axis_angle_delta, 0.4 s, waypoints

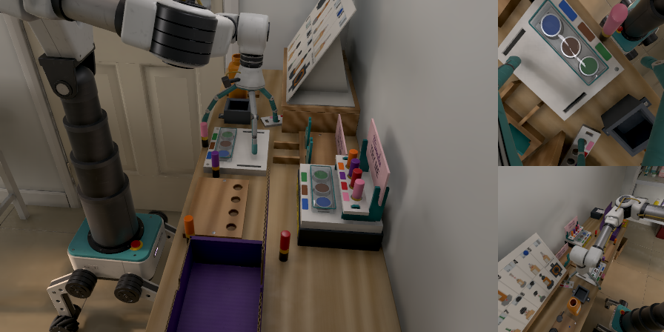R 466 4 854, -7 -12 -99, -30 95 -10, 175, tips 0 -124 183, 107 62 182, -107 62 182. Base. Camera 572 -964 1486, -8 79 -61, 99 10 1

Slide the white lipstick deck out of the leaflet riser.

position: -2.1 -2.7 0.0; rotation: -0.58 0.63 -0.52 0.2; gripper: 17.5; thumb: 0.0 0.0 0.0; index: 0.0 0.0 0.0; middle: -0.1 0.0 -0.1
base: 0.0 0.0 0.0
